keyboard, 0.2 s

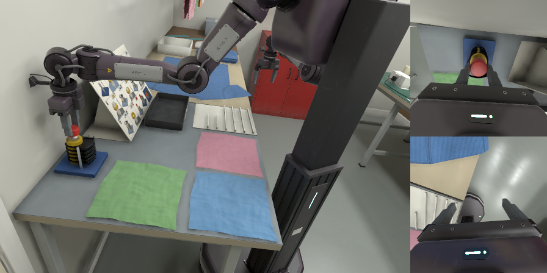R 376 458 1311, 0 100 0, 91 0 42, 110. L -360 460 673, 0 100 0, 4 0 100, 38. Base. Camera 606, 7 55 84, 99 -12 0

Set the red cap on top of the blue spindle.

L> x9
